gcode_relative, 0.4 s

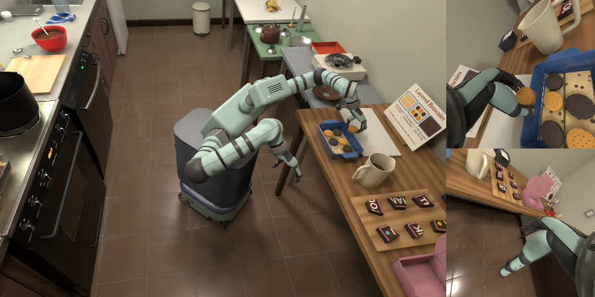R 499 -255 1041, 0 0 -100, 100 0 0, 81, tips 13 -10 103, 18 89 104, 3 90 105. L 627 245 964, 1 0 -100, -100 1 -1, 38, tips 13 -13 104, 18 -64 105, 3 -64 105. Base. Camera 636 -908 1858, -36 55 -75, 81 59 4

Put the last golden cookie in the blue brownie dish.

T1 G91 G1 X-0.1 Y-0.4 Z-0.1
T2 G91 G1 X-6.9 Y-78.3 Z-3.3 A0.2 B0.0 C0.1 S23.5
